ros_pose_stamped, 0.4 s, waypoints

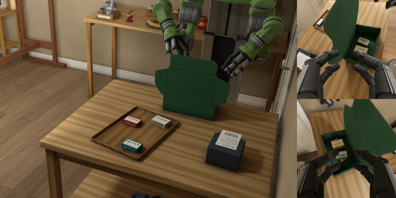R 630 -81 231, 36 55 -75, 92 -34 19, 32, tips 18 -24 146, 18 23 146, -18 24 146, -18 -24 146. L 669 145 229, 36 -55 -75, -92 -35 -18, 31, tips 18 23 147, 18 -24 147, -18 -24 147, -18 24 147. Base. Camera 2108 322 808, -83 -31 -46, -37 93 5
right_pose: {position: {x: 0.6300, y: -0.0806, z: 0.2311}, orientation: {x: -0.750, y: -0.561, z: -0.329, w: 0.122}}
right_gripper: {position: 0.0317}
right_thumb: {thumb_x: 0.0184, thumb_y: -0.0242, thumb_z: 0.1461}
right_index: {index_x: 0.0184, index_y: 0.0235, index_z: 0.1463}
right_middle: {middle_x: -0.0184, middle_y: 0.0236, middle_z: 0.1463}
right_ring: {ring_x: -0.0184, ring_y: -0.0239, ring_z: 0.1464}
left_pose: {position: {x: 0.6687, y: 0.1449, z: 0.2285}, orientation: {x: 0.753, y: -0.556, z: 0.330, w: 0.122}}
left_gripper: {position: 0.0311}
left_thumb: {thumb_x: 0.0184, thumb_y: 0.0235, thumb_z: 0.1468}
left_index: {index_x: 0.0184, index_y: -0.0236, index_z: 0.1465}
left_middle: {middle_x: -0.0184, middle_y: -0.0236, middle_z: 0.1465}
left_ring: {ring_x: -0.0184, ring_y: 0.0236, ring_z: 0.1466}
base: {forward: 0.0000, left: 0.0000, turn_left: 0.000}

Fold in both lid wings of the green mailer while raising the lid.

right_pose: {position: {x: 0.7111, y: -0.1408, z: 0.2335}, orientation: {x: -0.698, y: -0.637, z: -0.304, w: 0.124}}
right_gripper: {position: 0.0320}
right_thumb: {thumb_x: 0.0184, thumb_y: -0.0241, thumb_z: 0.1460}
right_index: {index_x: 0.0184, index_y: 0.0238, index_z: 0.1464}
right_middle: {middle_x: -0.0184, middle_y: 0.0243, middle_z: 0.1460}
right_ring: {ring_x: -0.0184, ring_y: -0.0236, ring_z: 0.1462}
left_pose: {position: {x: 0.7193, y: 0.1431, z: 0.2315}, orientation: {x: 0.710, y: -0.623, z: 0.305, w: 0.120}}
left_gripper: {position: 0.0313}
left_thumb: {thumb_x: 0.0184, thumb_y: 0.0237, thumb_z: 0.1468}
left_index: {index_x: 0.0184, index_y: -0.0244, index_z: 0.1463}
left_middle: {middle_x: -0.0184, middle_y: -0.0244, middle_z: 0.1463}
left_ring: {ring_x: -0.0184, ring_y: 0.0244, ring_z: 0.1463}
base: {forward: 0.0001, left: -0.0001, turn_left: 0.000}
